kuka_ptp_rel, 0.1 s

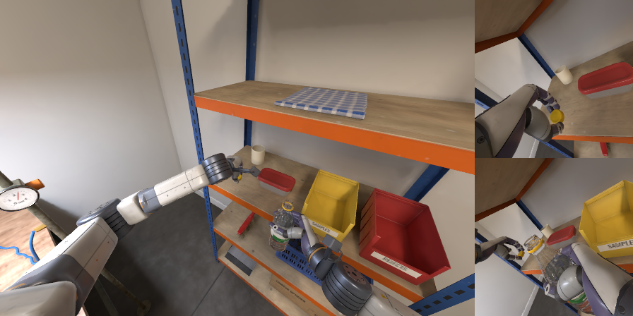R joints 21 49 -55 134 -15 -43 141, 470 -45 1056, 36 89 -29, 93 -38 0, 29, tips 15 22 123, 21 66 124, 4 66 124, -12 75 121, -27 88 110. L joints 57 34 -56 111 22 -81 60, 623 110 1086, 30 -7 -95, -95 0 -30, 24, tips 15 -25 124, 24 -64 126, 7 -65 125, -10 -43 56, -22 -42 51. Torso joints 779. Base. Head 11 34. Camera 137 17 1510, 81 16 -56, 19 -98 0

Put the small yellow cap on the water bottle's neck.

R: PTP_REL {A1 0.32, A2 -1.19, A3 -0.53, A4 0.07, A5 -0.11, A6 -1.11, A7 -0.61}
R: GRIP(14.4)
L: PTP_REL {A1 1.76, A2 -0.42, A3 0.51, A4 2.83, A5 1.56, A6 -6.01, A7 2.44}
L: GRIP(9.9)
